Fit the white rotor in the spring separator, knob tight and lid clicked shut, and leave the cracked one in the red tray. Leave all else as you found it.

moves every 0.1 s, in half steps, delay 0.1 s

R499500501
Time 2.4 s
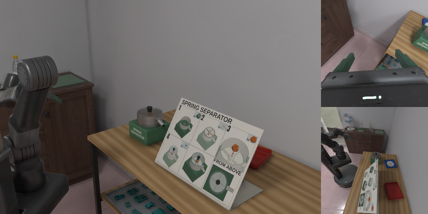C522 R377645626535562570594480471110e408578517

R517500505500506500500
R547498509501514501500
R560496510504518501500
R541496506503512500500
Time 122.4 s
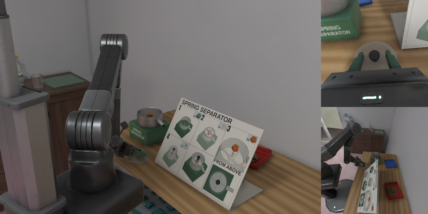C522 R482691591564557552564500423058e460572589

R501498498500500500460
R501498498500500500470
hold
hold
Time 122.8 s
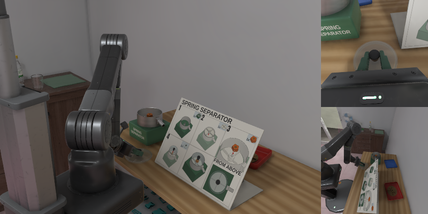C522 R482691591564557552564500423026e460572589

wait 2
R501470498
R501438498
R501412503
R503400510
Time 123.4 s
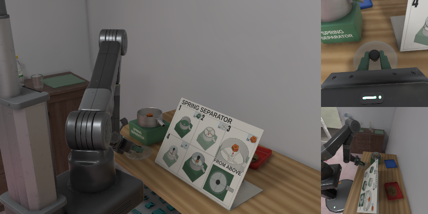C522 R482682591563557552564500423026e459559582

R505394521
R508396531
R509398539502498501500
R511402546
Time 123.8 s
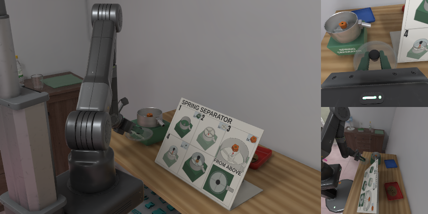C522 R483661597563557552564500423026e457534561

R515414560
R516430574501498498500
R519456590
R522478599
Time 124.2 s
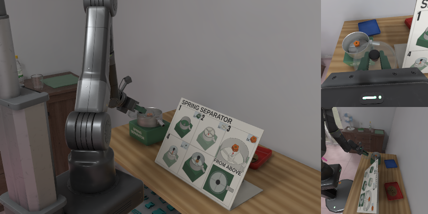C522 R486644611563557553565500424026e456526550

R523498604
R522514599
R519526583500498500500
R515536565
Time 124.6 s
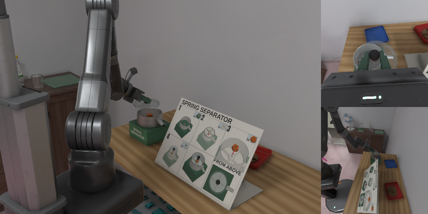C522 R491645633563557553565500424026e458533560

R508542537
R502544511
R501528498
hold
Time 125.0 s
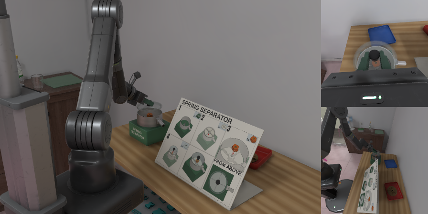C522 R492654640562557554565500424026e459540567

hold
hold
hold
R501508496
R501518496
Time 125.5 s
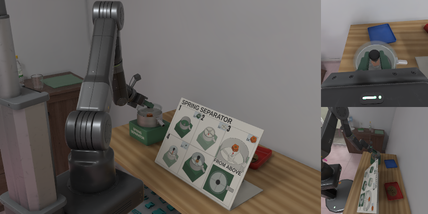C522 R493655640562557554565500424026e460540568

R501522498
R499520497
R499516497
R499514496
